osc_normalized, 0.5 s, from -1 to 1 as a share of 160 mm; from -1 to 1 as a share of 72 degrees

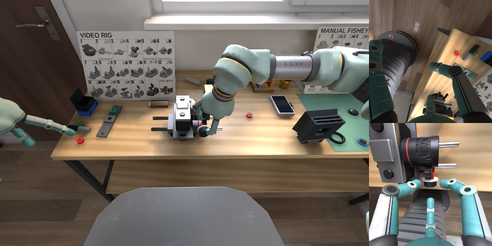R 476 -88 135, 20 12 -97, -51 -84 -21, 45, tips 0 -31 147, 27 15 147, -27 16 147. L 356 399 191, 0 0 -100, 64 77 0, 120, tips 0 6 145, 86 -49 137, -86 -49 138. Base. Head -1 49. Camera 103 0 567, 65 -1 -76, -2 -100 0

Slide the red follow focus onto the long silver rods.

[0.040, -0.175, 0.069, 0.021, 0.059, -0.230, -0.49, 0.000, -0.208, 0.001, 0.179, 0.101, 0.004, -0.181, 0.101, 0.001, 0.000, 0.000, 0.000, 0.000, 0.000, 0.000, -0.69, 0.000, 0.000, 0.000, 0.000, 0.000, 0.000, 0.000, 0.000, 0.000, 0.000, 0.000, 0.000, 0.000, 0.000]
